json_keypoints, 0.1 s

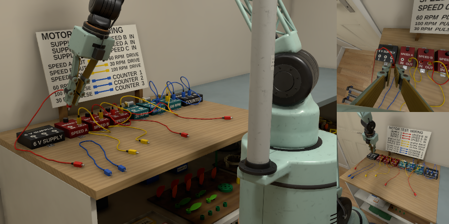R 689 273 159, 31 25 -92, 6 -97 -24, 12. Camera -522 988 489, 69 -67 -27, -70 -71 -2
{"arm": {"points": [651.1, 243.0, 269.2, 687.8, 288.2, 163.1, 689.8, 257.6, 155.4]}}

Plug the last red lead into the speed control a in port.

{"arm": {"points": [659.0, 242.3, 250.7, 708.9, 272.6, 145.4, 709.6, 252.9, 142.0]}}
